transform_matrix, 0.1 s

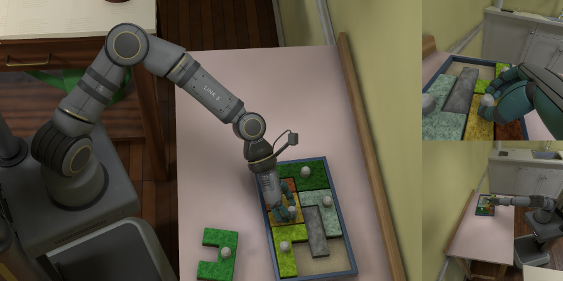R 472 -295 50, 45 -38 -81, -60 -80 4, 22, tips 12 23 104, 18 57 106, 4 57 104. Base. Camera 64 -725 1215, 24 49 -84, 89 -45 -1
matrix: 0.656 -0.605 0.451 0.472 -0.472 -0.796 -0.380 -0.295 0.589 0.036 -0.807 0.050; gripper: 0.022; thumb: 0.012 0.023 0.104; index: 0.018 0.057 0.106; middle: 0.004 0.057 0.104
base: 0.000 0.000 0.000

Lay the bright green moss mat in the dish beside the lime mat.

matrix: 0.656 -0.605 0.452 0.472 -0.472 -0.796 -0.380 -0.295 0.589 0.036 -0.807 0.061; gripper: 0.031; thumb: 0.012 0.017 0.104; index: 0.018 0.061 0.106; middle: 0.004 0.061 0.105
